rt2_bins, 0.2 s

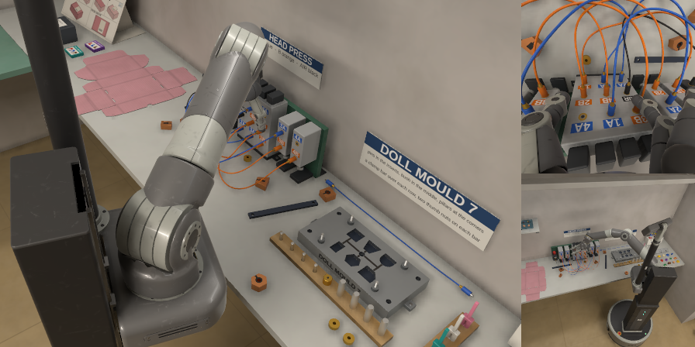R 464 673 178, 18 25 -95, -32 93 19, 110, tips 0 -80 176, 30 125 157, 0 54 182, -30 125 157. Base. Camera -21 -604 1107, 30 69 -66, 94 -35 6

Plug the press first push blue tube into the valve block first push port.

0 127 129 128 128 128 128 0 128 126 128 128 128 128 128 133 124 128 128 128 128 128 128
